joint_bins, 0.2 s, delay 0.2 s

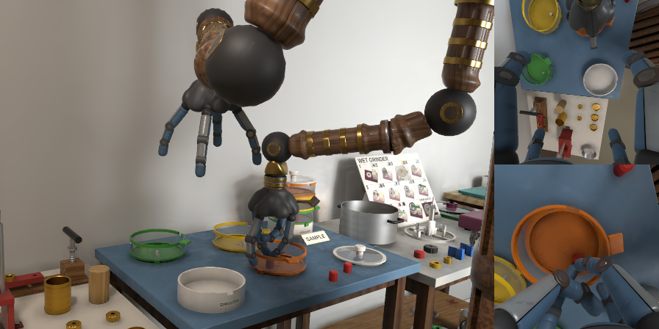R joints -21 0 5 80 0 -79 -70, 509 -118 48, 1 0 -100, 7 100 0, 16, tips 0 34 122, 8 0 176, 0 69 179, -8 -1 176. L joints 53 30 -90 111 33 -97 78, 573 73 322, 11 -14 -98, -87 -49 -3, 195, tips 0 110 179, 110 0 179, 0 -110 179, -110 0 179. Torso joints 696. Base. Camera -137 949 480, 56 -81 -16, -82 -57 5

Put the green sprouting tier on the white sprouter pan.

128 128 128 128 128 128 128 20 128 128 128 128 128 128 128 128 128 128 128 128 128 128 128 128 128 128 128 255 128 128 128 128 128 128 128 128 128 128 128 128 128 128 128 128
